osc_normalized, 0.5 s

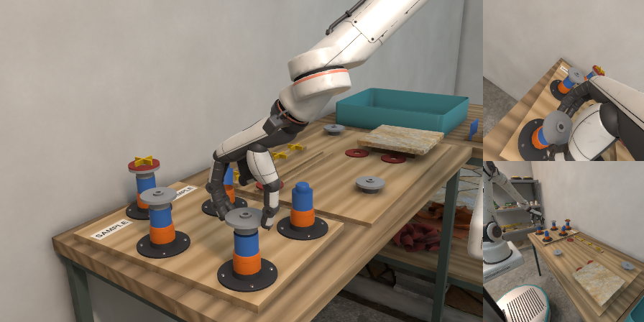R 548 358 966, 0 1 -100, 99 -11 0, 66, tips 21 21 177, 34 107 178, 9 109 177, -15 60 79, -31 59 72. Base. Camera 151 1050 1355, 47 -81 -34, -87 -49 -4

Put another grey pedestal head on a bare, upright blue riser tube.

[0.001, -0.001, -0.027, 0.000, 0.001, -0.007, 0.25, -0.002, -0.034, 0.006, -0.001, 0.013, 0.001, 0.000, 0.009, 0.002, 0.000, 0.000, 0.000, 0.000, 0.000, 0.000, 0.000, 0.000, 0.000]
